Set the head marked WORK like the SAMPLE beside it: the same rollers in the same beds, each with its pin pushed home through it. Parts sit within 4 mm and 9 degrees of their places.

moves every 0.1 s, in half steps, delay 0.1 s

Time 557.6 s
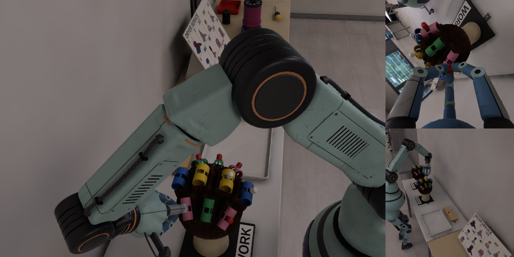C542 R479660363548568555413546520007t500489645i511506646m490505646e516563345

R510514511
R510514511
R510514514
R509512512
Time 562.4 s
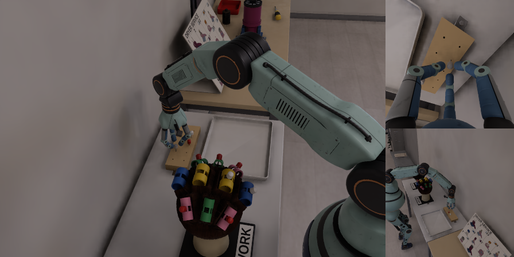C542 R470714473500600500403500523021t500481646i517509646m484509647e518601419

R498508499
R500504500
hold
hold
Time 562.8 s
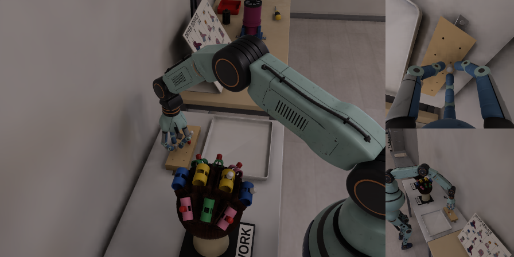C542 R470715473500600500403500523021t500481646i517509646m484509647e518602419

R500498500
hold
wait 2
Rt500505500i496498500m504498500
R498500499
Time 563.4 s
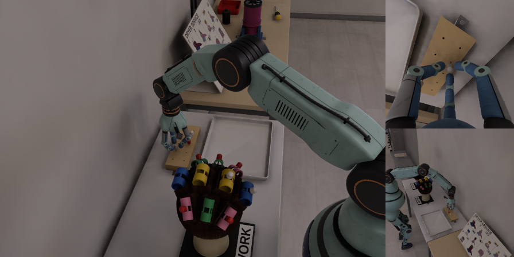C542 R470715473500600500403500523017t500484646i515508647m485508647e518602419

Rt500505500i496498500m505497500
Rt500504500i496498500m505497500
Rt500503499i495497498m505497498
Rt500510495i487492492m513493492
